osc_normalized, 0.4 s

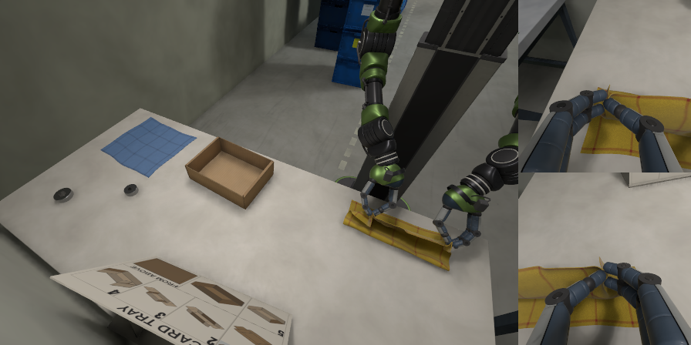R 472 -27 75, 70 8 -71, 11 -99 -1, 0, tips 0 -7 143, 12 7 145, -12 6 145. L 447 181 75, 68 21 -71, 20 -98 -9, 0, tips 0 7 144, 12 -5 145, -12 -7 146. Base. Camera 968 -90 693, -54 -37 -76, -56 83 -2

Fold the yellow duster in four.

[-0.028, -0.018, -0.064, 0.028, -0.232, 0.010, 1.00, 0.000, 0.000, 0.000, 0.000, 0.000, 0.000, 0.000, 0.000, 0.000, -0.042, -0.005, -0.061, -0.002, -0.240, -0.044, 1.00, 0.000, 0.000, 0.000, 0.000, 0.000, 0.000, 0.000, 0.000, 0.000, 0.000, 0.000, 0.000]
